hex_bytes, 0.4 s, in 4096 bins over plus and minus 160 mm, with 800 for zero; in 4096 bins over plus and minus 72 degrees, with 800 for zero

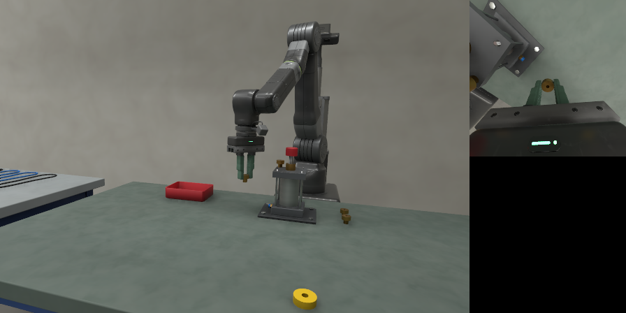R 38 181 881, 1 100 0, -83 0 -55, 24. Base. Camera 300, 0 14 99, 100 -3 0

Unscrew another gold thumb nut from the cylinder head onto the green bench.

6CF8F9B1F7FD7FDD56FF0800800800
